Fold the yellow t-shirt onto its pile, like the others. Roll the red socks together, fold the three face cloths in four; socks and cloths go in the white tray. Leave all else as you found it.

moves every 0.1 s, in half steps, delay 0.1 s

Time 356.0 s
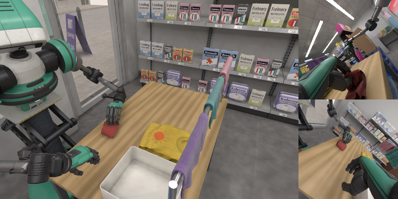C533 R438645356507598516538483591035t515522624i521572625m504572625r487572621l473575610e348607341 L448656432492567426507574567004t515460622i521442625m504441625r487446621l473444609e400641545

L501498506516500498500t501497499i500504499r500499500l500499500
L502498508520500499500t500504501i500499500m500498500r500494500l500494500
L500498507523502498500t500508502i500496501m500496501r500492500
L501498510525502497500t500508502r500493500l500494500
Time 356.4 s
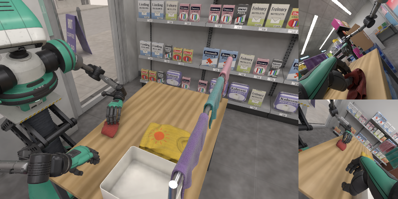C533 R438645356506598516538483591035t515522624i521572625m504572625r487572621l473575610e348607341 L448656433493575434508566575007t515462623i521441625m504440625r487443621l473441609e404637548

L501498510527502496500t500509501i500494500m500495500r500493500l500493500
L502498511524502496500t500503500i500498500m500499500r500497500l500496500
L501500510521502497500t500504500i500496500m500496500r500495500l500494500
L501500510520502499500i500498500m500498500r500498500l500497500
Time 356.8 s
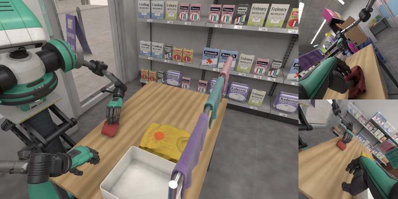C533 R438645356506598516538483591035t515522624i521572625m504572625r487572621l473575610e348607341 L448656436494585448511552585020t515471624i521436625m504436625r487436621l472434610e410629550

L501500513520500499500t500504500i500496500m500496500r500496500l500496500
L502500516518500498500t500502500i500498500m500498500r500499500l500498500
L500500514517502496500t500503500i500497500m500497500r500497500l500497500e516474505
L501500513517502496500
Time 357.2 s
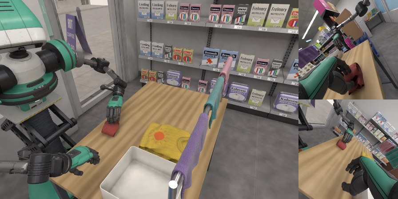C533 R438645356506598516538483591035t515522624i521572625m504572625r487572621l473575610e348607341 L449657439495592460512540591026t515474624i521432626m504432625r487432621l472430610e414624552

L503500514517500499500t500503500i500497500m500497500r500497500l500497500
L501500513516500498500
L500500507516502498500t500503500i500498500m500498500r500497500l500497500
L500498504516502498500i500498500m500498500
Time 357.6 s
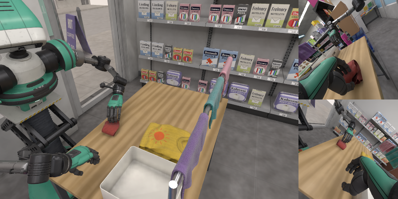C533 R438645356506598516538483591035t515522624i521572625m504572625r487572621l473575610e348607341 L449657442496596471513529595032t515476624i521429626m504429625r487429621l472427610e417620552

L500496500516502498500t500503500i500498500m500498500r500497500l500498500
L501490498514502497500m500498500l500498500
L500482496514502497500t500503500i500497500m500497500r500498500l500497500
L499476497516502498500
